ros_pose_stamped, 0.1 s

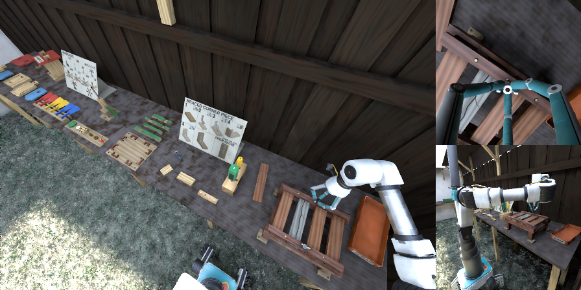R 611 -247 175, 0 0 -100, 9 -100 0, 12, tips 0 -13 199, 9 6 198, -13 6 199. Base. Camera 160 28 988, 49 29 -82, 50 -87 -1
pose: {position: {x: 0.6110, y: -0.2468, z: 0.1752}, orientation: {x: -0.999, y: -0.047, z: 0.002, w: 0.002}}
gripper: {position: 0.0121}
thumb: {thumb_x: 0.0000, thumb_y: -0.0127, thumb_z: 0.1989}
index: {index_x: 0.0091, index_y: 0.0058, index_z: 0.1984}
middle: {middle_x: -0.0125, middle_y: 0.0061, middle_z: 0.1987}
base: {forward: 0.0000, left: 0.0000, turn_left: 0.000}

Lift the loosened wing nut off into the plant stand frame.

pose: {position: {x: 0.6114, y: -0.2600, z: 0.1772}, orientation: {x: -0.997, y: 0.083, z: 0.002, w: 0.002}}
gripper: {position: 0.0000}
thumb: {thumb_x: 0.0000, thumb_y: -0.0067, thumb_z: 0.1968}
index: {index_x: 0.0038, index_y: 0.0018, index_z: 0.1963}
middle: {middle_x: -0.0038, middle_y: 0.0007, middle_z: 0.1947}
base: {forward: 0.0001, left: 0.0001, turn_left: 0.000}
